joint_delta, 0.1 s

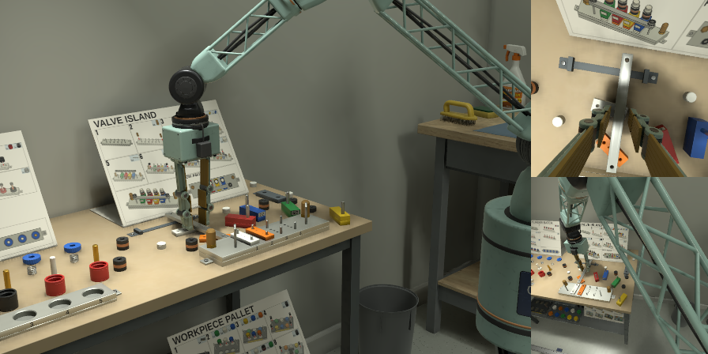R joints 78 45 84 0 51 47, 221 -862 37, 0 0 -100, -82 57 0, 38. Torso joints 21. Base. Camera 1758 -305 621, -93 -23 -28, -23 97 -2

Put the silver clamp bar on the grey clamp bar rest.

R500500500500500500462
